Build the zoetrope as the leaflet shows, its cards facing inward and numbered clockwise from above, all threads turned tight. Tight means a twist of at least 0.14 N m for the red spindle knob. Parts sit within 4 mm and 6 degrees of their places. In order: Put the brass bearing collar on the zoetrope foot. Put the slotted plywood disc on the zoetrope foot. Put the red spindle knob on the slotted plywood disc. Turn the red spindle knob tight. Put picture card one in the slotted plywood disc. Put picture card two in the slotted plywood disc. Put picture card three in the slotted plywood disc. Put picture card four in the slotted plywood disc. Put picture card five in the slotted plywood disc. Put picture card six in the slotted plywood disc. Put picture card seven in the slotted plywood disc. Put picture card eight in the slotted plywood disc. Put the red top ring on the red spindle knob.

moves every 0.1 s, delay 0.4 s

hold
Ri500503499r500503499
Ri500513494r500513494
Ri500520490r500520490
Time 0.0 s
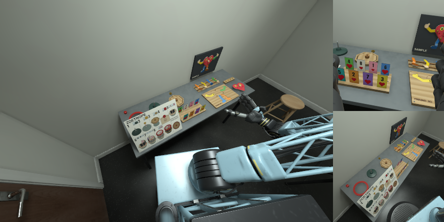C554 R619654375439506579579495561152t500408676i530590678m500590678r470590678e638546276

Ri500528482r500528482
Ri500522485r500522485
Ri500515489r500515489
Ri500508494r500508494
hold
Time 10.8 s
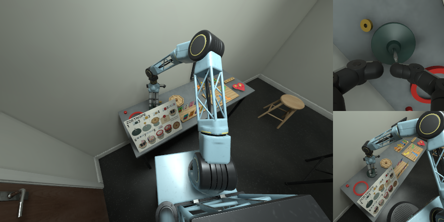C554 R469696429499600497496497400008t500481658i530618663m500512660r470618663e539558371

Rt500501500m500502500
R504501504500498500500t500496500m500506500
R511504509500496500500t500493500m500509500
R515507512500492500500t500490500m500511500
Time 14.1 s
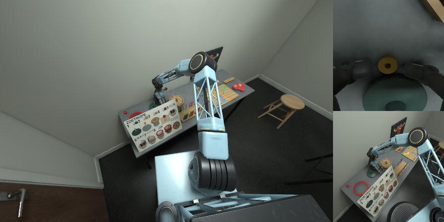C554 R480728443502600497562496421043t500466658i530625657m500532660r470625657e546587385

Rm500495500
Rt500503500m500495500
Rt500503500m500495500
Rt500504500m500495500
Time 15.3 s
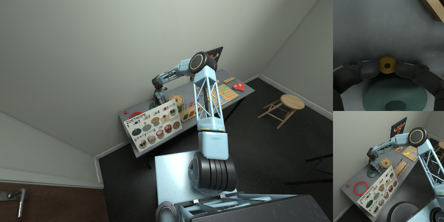C554 R480728443502600497562496421022t500475659i530625657m500520661r470625657e546587385

R500499500i500492505r500492505
R500498500t500504498i500492505r500492505
Ri500492505r500492505
R500498500i500492505r500492505
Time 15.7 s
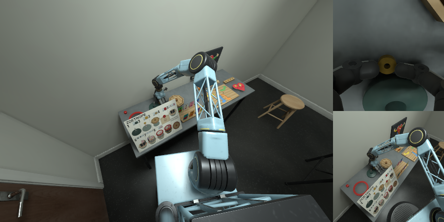C554 R480728443502600497562496421021t500475658i530617663m500519660r470617663e545587385

R500498500i500492505r500492505
R501496500
R501493499
R500490500
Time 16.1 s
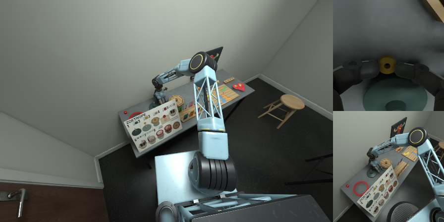C554 R480727443502600497562496421021t500475658i530606670m500519660r470606670e546586385

R499489500
R499485498500502500500
R497479496500505500500
R495474493500511500500
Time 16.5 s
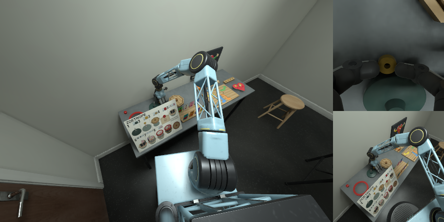C554 R480726443502600497562496421021t500475658i530599675m500519660r470599675e546585384

R493473492500517500500
R492474491499521500500
R491473490499523500500
R490472489500524500500
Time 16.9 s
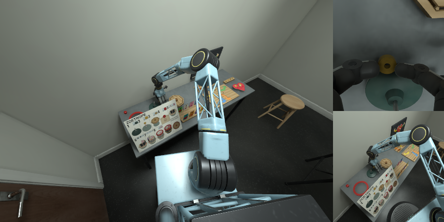C554 R479720442502600497559496419021t500475658i530598675m500519660r470598675e546581382

R490473487500524500500
R489476486499524500500
R487480485499524500500
R486486484500522500500e490484490
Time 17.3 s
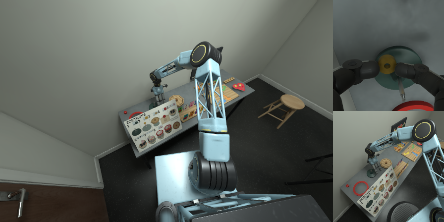C554 R476709438501600496534496406021t500475658i530598675m500519660r470598675e544571378

R486491484500520500500e490487491
R488499487499515500500
R491506490499509500500
R495507494500505500500
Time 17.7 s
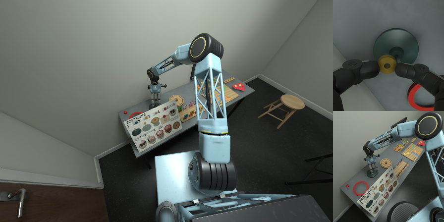C554 R471699432500600496500496400021t500475658i530598675m500519660r470598675e539561372

R498503497
hold
hold
R501501500
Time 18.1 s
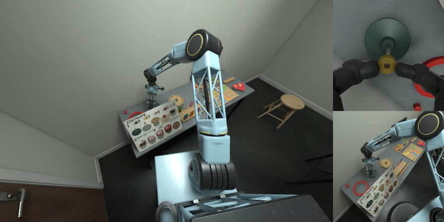C554 R466698427499600496477496403021t500475658i530598675m500519660r470598675e535557370

R500505500
R500509500500500501500
R500512501
R501512500
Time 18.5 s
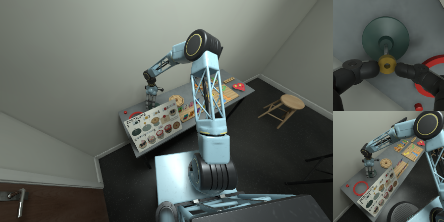C554 R466699426499600496476496403021t500475658i530598675m500519660r470598675e534557370

R500512499
R500513500
R501516500
R501519500
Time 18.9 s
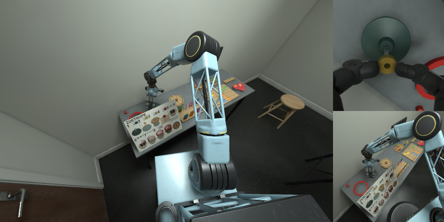C554 R466703426498600496476496403021t500475658i530598675m500519660r470598675e534559371

R500523500
R500524500
R500521500
R500515500
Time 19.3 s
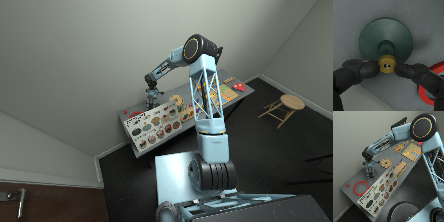C554 R466708426498600496476496403021t500475658i530598675m500519660r470598675e533562373

R500508500
hold
hold
Rt500502502i500501499m500496501r500501499
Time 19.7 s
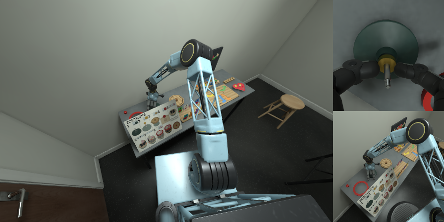C554 R466717426498600496476495403020t500475658i530598675m500518660r470598675e531568376

Rt500489512i500508495m500512513r500508495
Rt500461522i500518489m500541521r500518489
Rt500439517i500521486m500559518r500521486
Rt500443507i500519486m500554506r500519486
hold
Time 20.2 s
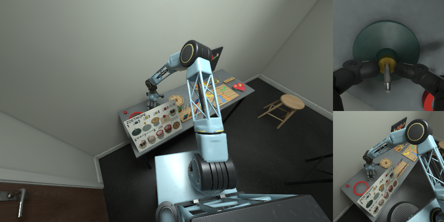C554 R466719426498600496476496403020t500475659i530599675m500518661r470599675e531569377

R500500500i500505496m500517497r500505496
Rt500494498i500503497m500510498r500503497
hold
R500494500500499499500t500502499m500496499
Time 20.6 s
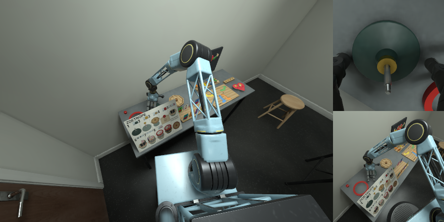C554 R466719426498600496476496403124t500425680i530618663m500572682r470618663e531569377

R500485500500499498500t500506500m500490500
R499479500499497495500t500509500m500488500
R499481500498494490500t500510499m500490499
R497485500497490484500t500510499m500490499
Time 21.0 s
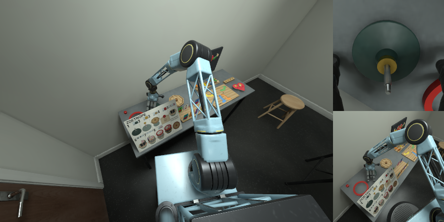C554 R466720426498600496476496403152t500408676i530624658m500590678r470624658e531569377

R495485500497487480500t500508499m500490500
R495483499498485477500t500507499m500490500
R496483499500485475500t500507500m500489501
R496483498501485474500t500507500m500488500
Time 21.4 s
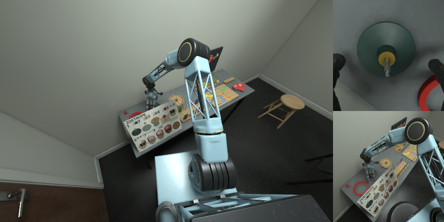C554 R466712426508600495482496402134t500419676i530625657m500576678r470625657e527566375

R496483498502485473500t500508500m500488500
R497483498503485474500t500509500m500489500
R496484498505486476500t500509500m500489500
R497484498505488479500t500509500m500489500
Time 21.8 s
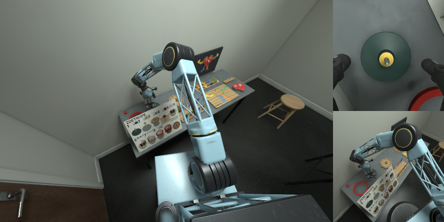C554 R465705426539592497501497400113t500427676i530625657m500563678r470625657e510568372

R498483498504490484500t500509500m500488500
R499486499503494490500t500510500m500488500
Rt500510500m500490500
Rt500510500m500495500
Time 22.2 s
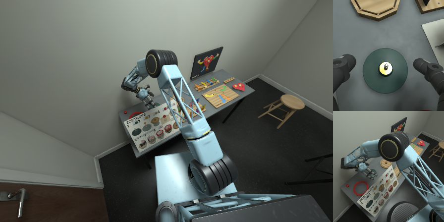C554 R465699426564576510518497402093t500435676i530625657m500551678r470625657e491572366

R500501500500500499500t500510500m500497500
Rt500511500m500498500
Rt500511500
Rt500503500m500494499
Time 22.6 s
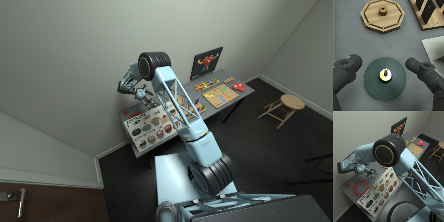C554 R464694426574565519527498404067t500446676i530625657m500537678r470625657e484572362

Rt500511498i500495504m500481495r500495504
R501499500t500502500i500501500m500501500r500501500
R509501504t500504500i500501499r500501499
R520504510
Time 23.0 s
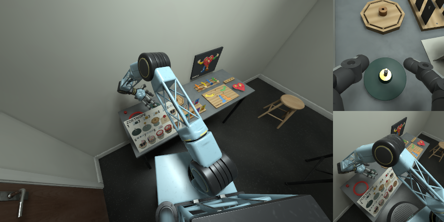C554 R464694426574564519527497404055t500456676i530625657m500535678r470625657e483572362

R533507517500502500500
R542509521500504500500t500501500e522504515
R547510523500506500500
R549511524500507500500
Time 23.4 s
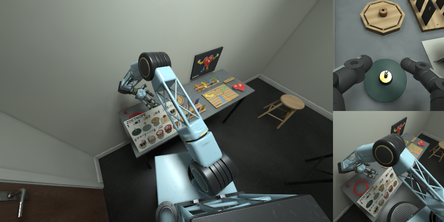C554 R467694427574564519527497404047t500462676i530624657m500532678r470624657e484572362

R550511524500508500500
R551511523500508500500
R552511521500508500500
R551513518500507500500
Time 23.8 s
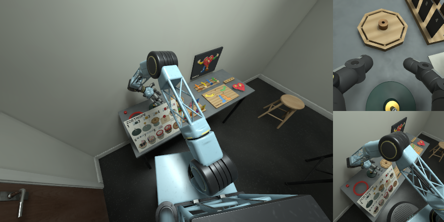C554 R483698435575564514521497402049t500463676i530624657m500535678r470624657e491573367

R548515514500507500500e525512514
R544516510501506500500e523511512
R533517505501504500500
R518519501
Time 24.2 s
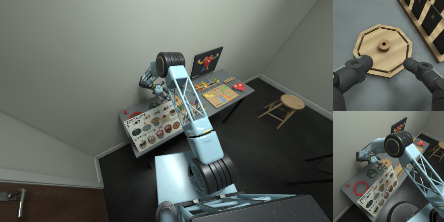C554 R505703444576564505509497400049t500463676i530624657m500535678r470624657e501578374

R506515500
hold
R501500500500500500500
hold
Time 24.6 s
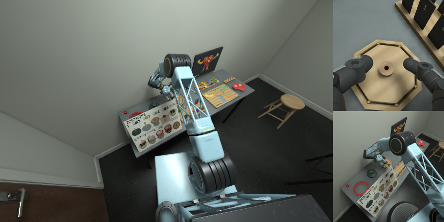C554 R520710448577564500502498400049t500463676i530624657m500535678r470624657e510582378

hold
R499504500
R499510500500501500500
R499514500
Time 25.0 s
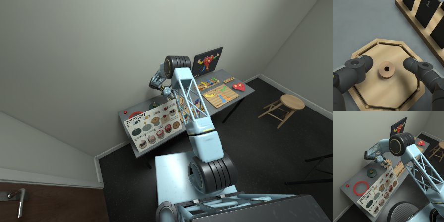C554 R522712448577564500502498400049t500463676i530624657m500535678r470624657e510585379

R500513500
R500512500
R500512500
R500509500
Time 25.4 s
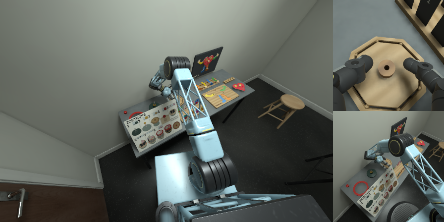C554 R521715448577564499501497400049t500463676i530624657m500535678r470624657e510586380

R500503500
hold
R500500500
Rm500499500
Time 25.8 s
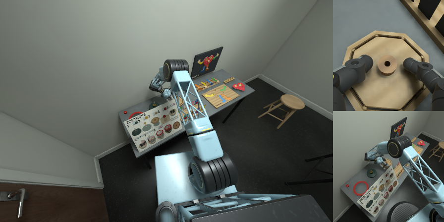C554 R521720447577564499501497400049t500463676i530624657m500535678r470624657e509591381

Rt500504500m500496500
Rt500508500m500492500
Rt500511500m500490500
Rt500512500m500489500
Rm500493500
Rt500507498i500497503m500489496r500497503
